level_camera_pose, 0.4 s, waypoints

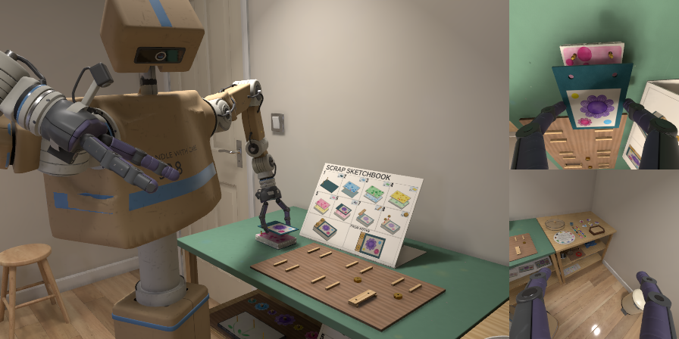R -123 115 535, 85 53 -6, 2 -14 -99, 126, tips 0 -74 146, 0 74 147. L 66 530 1547, 19 95 -24, 79 0 61, 85, tips 0 52 146, 0 -50 147. Base. Camera 597, -1 20 98, 100 3 0
R469529384585553494502486401126t500500500i500500500 L516633637519595476579500561085t500500500i500500500 B500500500

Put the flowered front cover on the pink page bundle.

L515635639519595475579501561070t500490500i500514500
